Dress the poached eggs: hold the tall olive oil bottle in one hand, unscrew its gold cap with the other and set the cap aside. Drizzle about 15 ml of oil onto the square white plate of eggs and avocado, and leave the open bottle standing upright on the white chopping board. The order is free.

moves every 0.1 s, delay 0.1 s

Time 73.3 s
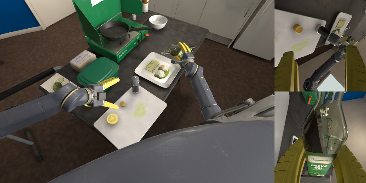C556 R571653441481509598522403513059e592647298 L472641342558564549504437578109e363604269

R501499500503500496500
R500499500503500496500
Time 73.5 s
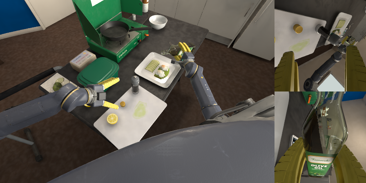C556 R571653442481508598519402511059e592646298 L472641342558564549504437578109e363604269

R501499500503500495500
R501498500502500495500
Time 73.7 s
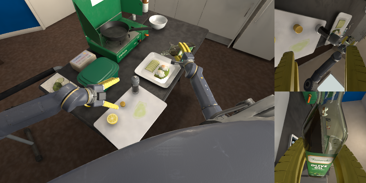C556 R571653442482506598516402509059e593646298 L472641342558564549504437578109e363604269

R500499500502500495500 L500500500
R500499500503500496500
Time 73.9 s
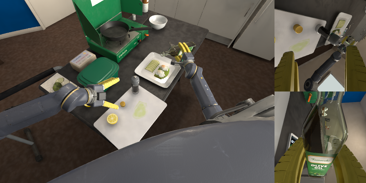C556 R572653442482505598513401508059e593646298 L472641342558564549504437578109e363604269

R500499500503500496500
R501498500502500496500
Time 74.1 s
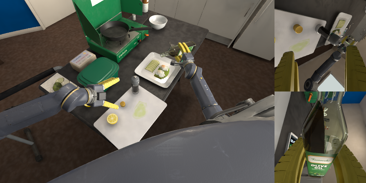C556 R572653442482504598510401505059e593646298 L472641342558564549504437578109e363604269

R500498500501500497500
R500498500501500498500
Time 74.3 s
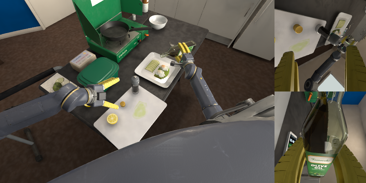C556 R572653442482503598507400504059e593646298 L472641342558564549504437578109e363604269

R500498500501500498500
hold
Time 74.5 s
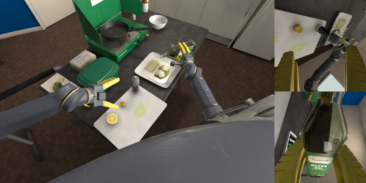C556 R572653442482503598506400504059e594646298 L472641342558564549504437578109e363604269

R500499500501500499500
hold
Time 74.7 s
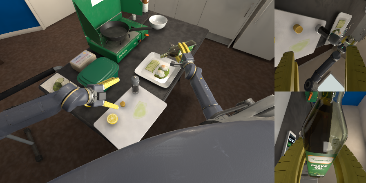C556 R572653442482502598506400504059e594646298 L472641342558564549504437578109e363604269

hold
hold
